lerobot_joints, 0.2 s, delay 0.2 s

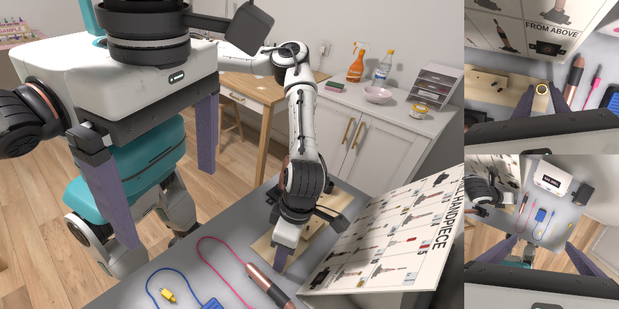R joints 147 40 -117 99 -47 98 -129, 388 -208 356, 0 0 -100, 0 -100 0, 128. L joints 98 4 -117 73 107 -67 69, 499 2 17, 0 0 -100, 9 -100 0, 40. Torso joints 329. Base. Camera 556 -362 588, -39 69 -61, 85 52 4
{"right_j1.pos": 147.5, "right_j2.pos": 40.3, "right_j3.pos": -116.9, "right_j4.pos": 98.6, "right_j5.pos": -47.2, "right_j6.pos": 98.3, "right_j7.pos": -129.0, "right_grip.pos": 100, "left_j1.pos": 98.0, "left_j2.pos": 3.9, "left_j3.pos": -117.5, "left_j4.pos": 73.2, "left_j5.pos": 106.7, "left_j6.pos": -66.9, "left_j7.pos": 68.8, "left_grip.pos": 31, "t1.pos": 328.9, "forward.pos": 0.0, "left.pos": 0.0, "turn_left.pos": 0.0}

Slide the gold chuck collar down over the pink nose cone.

{"right_j1.pos": 147.5, "right_j2.pos": 40.3, "right_j3.pos": -116.9, "right_j4.pos": 98.6, "right_j5.pos": -47.2, "right_j6.pos": 98.3, "right_j7.pos": -129.0, "right_grip.pos": 100, "left_j1.pos": 97.9, "left_j2.pos": 3.9, "left_j3.pos": -117.5, "left_j4.pos": 73.1, "left_j5.pos": 106.6, "left_j6.pos": -66.9, "left_j7.pos": 69.1, "left_grip.pos": 0, "t1.pos": 328.9, "forward.pos": 0.0, "left.pos": 0.0, "turn_left.pos": 0.0}
